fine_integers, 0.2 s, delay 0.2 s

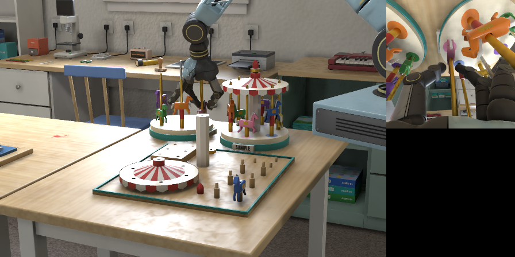R 804 -37 114, 16 -27 -95, 94 33 7, 20, tips 0 -23 176, 30 113 167, 0 21 178, -30 112 167. Base. Camera -646 1410 575, 70 -67 -26, -70 -72 -1
80354,-3739,11441,16608,23066,-1822,2049,0,-2272,17610,3034,11252,16710,0,2108,17797,-3034,11174,16735,0,0,0

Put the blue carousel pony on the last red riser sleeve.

80379,-3720,14533,16581,23082,-1815,2022,0,-2371,17605,3034,12168,15996,0,2039,17792,-3034,12394,15746,-18,1,-2
